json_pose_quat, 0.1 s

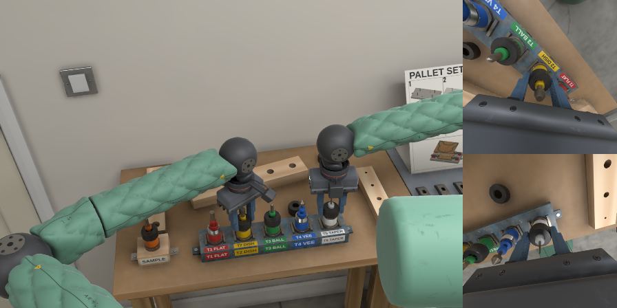R 654 -153 93, 1 0 -100, -31 -95 0, 41. L 699 68 93, 0 0 -100, -34 94 0, 41. Base. Camera -167 324 1041, 75 -21 -63, -32 -95 -7
{"right": {"position": [0.654, -0.153, 0.093], "rotation": [0.001, -0.988, 0.155, -0.003], "gripper": 0.041}, "left": {"position": [0.699, 0.068, 0.093], "rotation": [0.001, -0.173, 0.985, 0.000], "gripper": 0.041}, "base": [0.000, 0.000, 0.000]}

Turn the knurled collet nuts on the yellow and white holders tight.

{"right": {"rotation": [0.001, -0.916, 0.401, -0.002], "gripper": 0.001}, "left": {"position": [0.698, 0.068, 0.092], "rotation": [0.000, 0.084, 0.997, 0.000], "gripper": 0.031}}
